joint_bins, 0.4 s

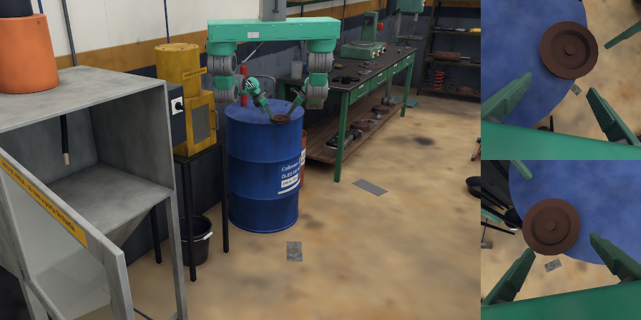R joints 13 16 25 54 66 -104 -46, 602 -240 62, 25 50 -83, 91 -41 3, 104. L joints -21 18 59 4 45 -73 -36, 585 -85 61, 18 -47 -86, -93 -36 0, 104. Torso joints 422. Base. Camera -1914 339 914, 90 -9 -43, -10 -99 -1

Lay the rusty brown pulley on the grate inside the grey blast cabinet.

132 168 113 91 134 102 95 254 128 127 129 128 128 128 128 255 128 128 128 128
